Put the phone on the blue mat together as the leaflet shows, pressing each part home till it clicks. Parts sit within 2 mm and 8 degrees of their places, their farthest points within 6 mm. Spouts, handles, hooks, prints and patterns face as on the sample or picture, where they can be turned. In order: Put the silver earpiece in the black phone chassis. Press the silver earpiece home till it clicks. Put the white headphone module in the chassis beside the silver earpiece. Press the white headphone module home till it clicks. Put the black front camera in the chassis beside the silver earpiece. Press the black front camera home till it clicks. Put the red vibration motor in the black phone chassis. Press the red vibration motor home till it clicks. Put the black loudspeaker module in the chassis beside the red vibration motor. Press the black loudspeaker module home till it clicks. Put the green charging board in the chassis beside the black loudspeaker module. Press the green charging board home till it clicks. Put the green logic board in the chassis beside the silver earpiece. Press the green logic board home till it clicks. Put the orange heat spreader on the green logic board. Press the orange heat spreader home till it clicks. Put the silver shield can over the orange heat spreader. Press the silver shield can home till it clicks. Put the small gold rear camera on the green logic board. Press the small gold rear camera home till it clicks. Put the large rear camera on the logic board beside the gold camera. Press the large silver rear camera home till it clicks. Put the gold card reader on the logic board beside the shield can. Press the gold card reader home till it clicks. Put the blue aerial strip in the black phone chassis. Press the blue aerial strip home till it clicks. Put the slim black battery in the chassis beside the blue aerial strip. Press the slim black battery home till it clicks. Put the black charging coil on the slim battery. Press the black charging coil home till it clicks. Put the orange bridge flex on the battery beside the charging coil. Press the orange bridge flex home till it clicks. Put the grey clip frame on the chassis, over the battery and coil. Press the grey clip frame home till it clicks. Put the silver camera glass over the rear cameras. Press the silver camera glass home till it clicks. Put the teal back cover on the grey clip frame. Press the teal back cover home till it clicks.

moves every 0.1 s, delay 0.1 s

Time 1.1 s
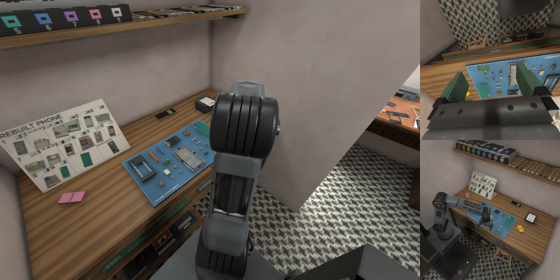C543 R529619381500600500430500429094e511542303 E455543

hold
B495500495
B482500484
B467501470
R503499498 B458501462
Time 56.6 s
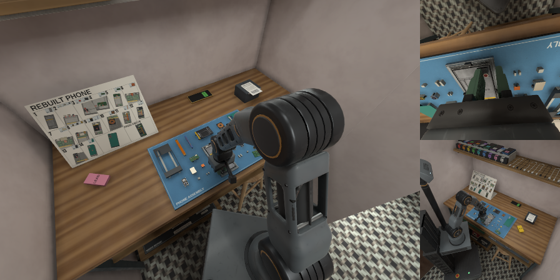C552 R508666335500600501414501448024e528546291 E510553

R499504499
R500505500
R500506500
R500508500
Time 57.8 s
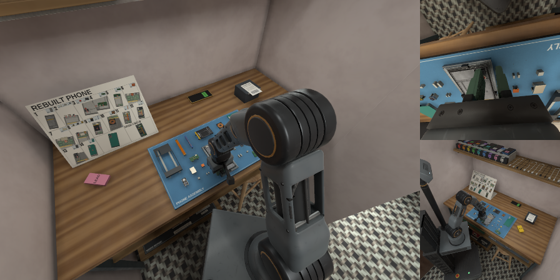C552 R508667336502600502414503449024e526547293 E510553

R500501500
R500500500
hold
hold
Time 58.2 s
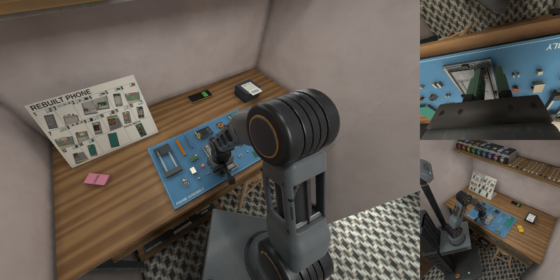C552 R508667335501600501414501448024e527547292 E510553

R500496500500500501510
R499490500500499501500
R496488502500494500500
R491489504500487500500
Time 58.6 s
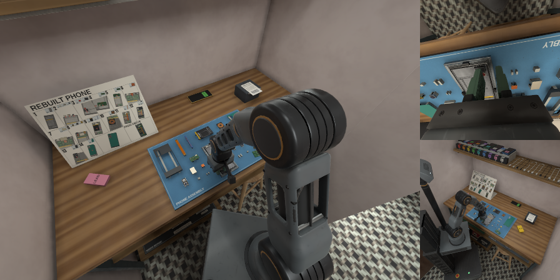C552 R507663336500600501418501443034e528545290 E510553

R483490508500477500500
R477491510500469500500
R473493512500464500500
R473495512500463500500
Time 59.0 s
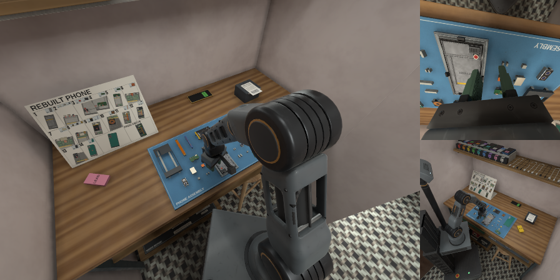C552 R498660339500600501447501415034e525546290 E510553

R474498512500464500500
R474499512500464500500
R474502512500463500500
R474504512500463500500
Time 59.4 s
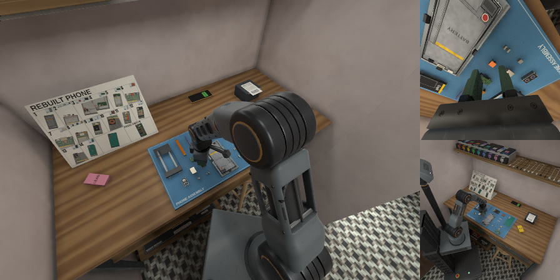C552 R485660345500600501506501400034e519550293 E510553

R473506512500463500500
R475507511500466500500
R481508508500474500500
R489508505500484501500
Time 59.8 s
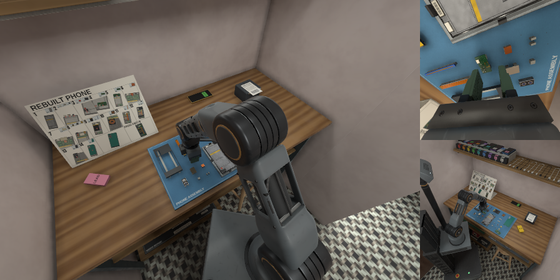C552 R476663349500600500548500412034e513556298 E510553

R495505502501492501500
hold
R500501500500500500500
hold
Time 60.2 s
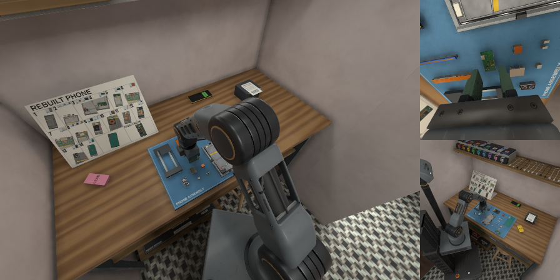C552 R475664350499600501552501415034e512557299 E510553

hold
R501504499
R501508499
R500510500
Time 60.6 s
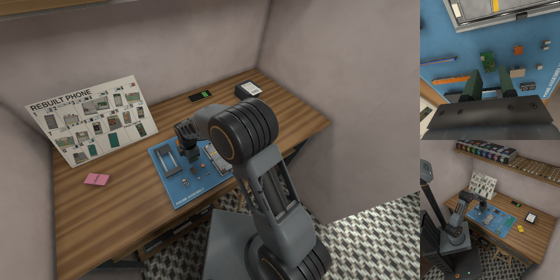C552 R475666349499600501552501414034e512558299 E510553

R500509501
R500507500
R500504500
hold
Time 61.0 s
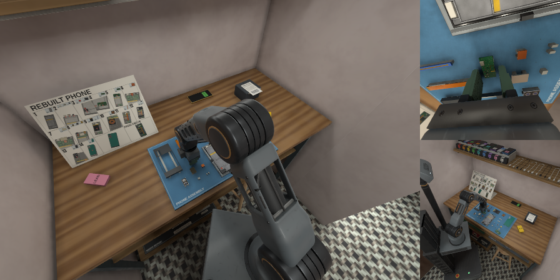C552 R475669350499600501552501414034e511559301 E510553

hold
hold
R500500500500500500484
hold
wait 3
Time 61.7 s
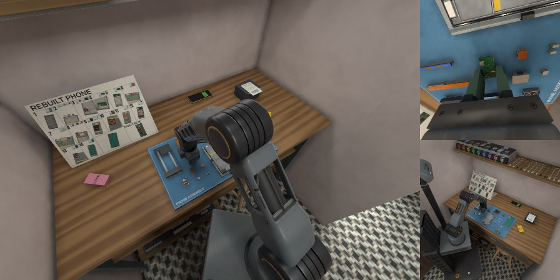C552 R475669350499600501552501414022e511559301 E510553

hold
R501498500
R501493500500500500496
R502490500500504500500
R505491499500510500500
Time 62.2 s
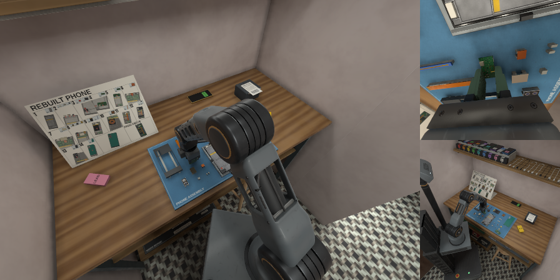C552 R475667350499600501551501414021e512558300 E510553

R510494498500519500500
R516495498500529500500
R520495497499536500500
R521495497499539500500
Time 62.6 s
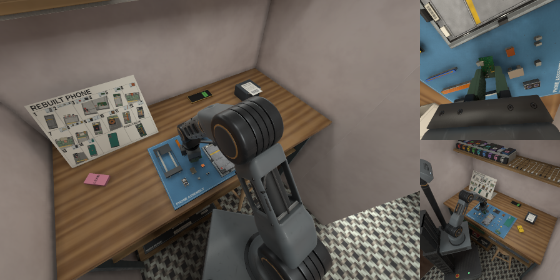C552 R481664349499600501519501402021e516555298 E510553

R521496497500539499500
R521497497500539499500
R520497497500539500500
R521497497500539500500
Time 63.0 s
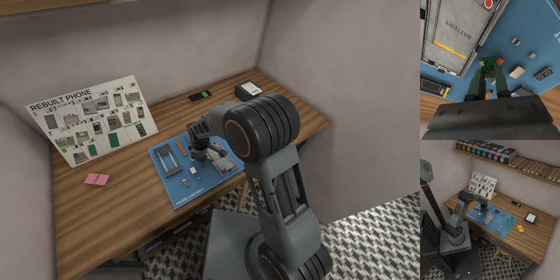C552 R491662347500600500455500411021e520552296 E510553

R521498497500538499500
R521499497500539499500
R520500497500540500500
R521500497500539500500
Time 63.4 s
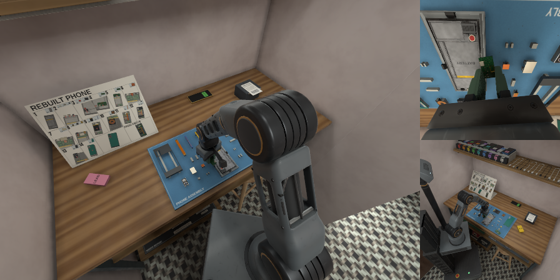C552 R500662346500600500413500451021e524549295 E510553

R521500497500539500500
R521501497500539500500
R520501497500539500500
R520502497500539499500
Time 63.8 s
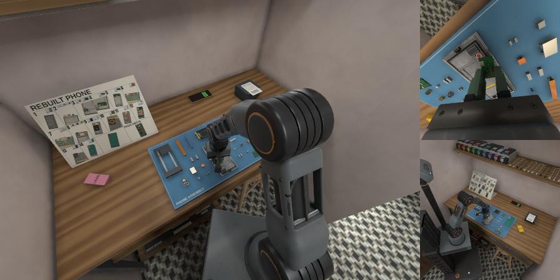C552 R508662345500600500400500499021e529548294 E510553

R521503496500539499500
R521503497500539500500
R520503497500539500500
R520503497500539500500
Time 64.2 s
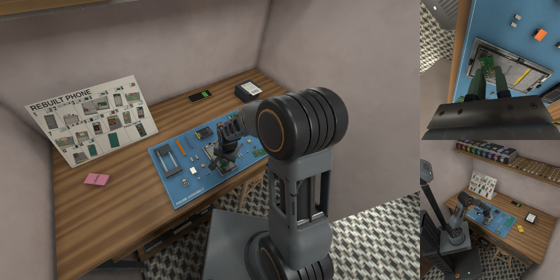C552 R517663344500600499416501555021e532547294 E510553

R518504497500533500500
R512504498501522500500
R506503499500513499500
hold
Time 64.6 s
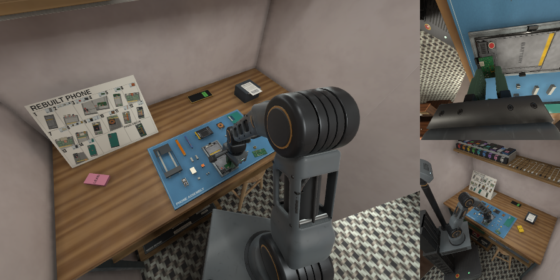C552 R523665342500600500447500585021e535547294 E510553

R501500500500501500500
hold
hold
R500503501
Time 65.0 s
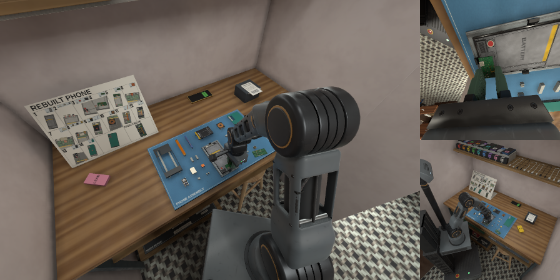C552 R523665342500600499449501586021e535547294 E510553

R500506501
R500506500
R500505500
R500503500
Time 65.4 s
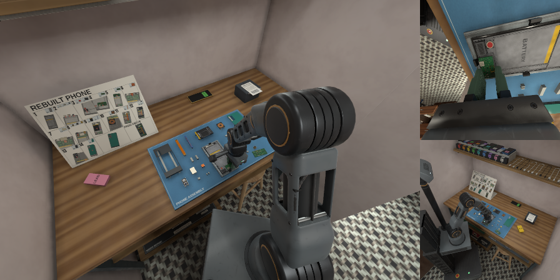C552 R523667343500600499449501586021e534548296 E510553

R500502500
hold
hold
R500501500500500500510
R500501500500500500505
